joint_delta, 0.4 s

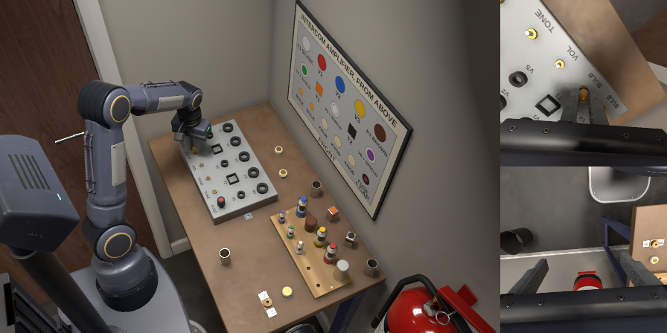R joints -19 -7 -18 107 -22 80 4, 329 -300 222, 1 0 -100, -3 100 0, 110. L joints 16 17 -24 98 -11 55 14, 368 475 78, 0 0 -100, -73 68 0, 14. Torso joints 495. Camera 166 -464 1224, 23 56 -80, 92 -39 0

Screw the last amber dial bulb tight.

L564494581501466502042494
